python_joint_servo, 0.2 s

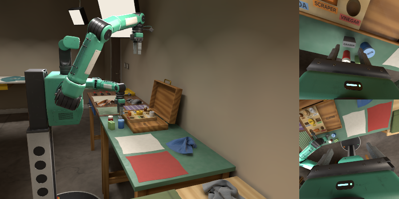R joints 156 9 -125 69 -25 102 -134, 499 -44 606, 0 0 -100, 0 -100 0, 110. L joints 69 62 -74 128 81 -94 75, 440 272 104, -1 0 -100, 19 -98 0, 61. Torso joints 649. Base. Camera 150 -1482 648, 29 93 -24, 96 -29 3
right.servo_j([2.727, 0.159, -2.176, 1.212, -0.438, 1.786, -2.337])
right.gripper.move(0.110)
left.servo_j([1.212, 1.090, -1.297, 2.242, 1.420, -1.635, 1.312])
left.gripper.move(0.061)
torso.move(0.649)
base.move(0.000, 0.000, 0.000)

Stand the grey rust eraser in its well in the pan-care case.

left.servo_j([1.193, 1.089, -1.308, 2.237, 1.396, -1.619, 1.308])
